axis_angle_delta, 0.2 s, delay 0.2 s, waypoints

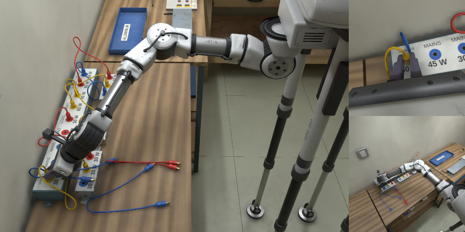R 931 288 902, 67 1 -74, 1 -100 0, 14. Base. Camera 516 976 1804, 3 -73 -69, -100 -4 -1

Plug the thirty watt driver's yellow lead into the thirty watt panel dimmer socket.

position: -0.1 0.0 -1.4; rotation: -0.22 0.97 0.09 1.0; gripper: 0.0
base: 0.0 0.0 0.0
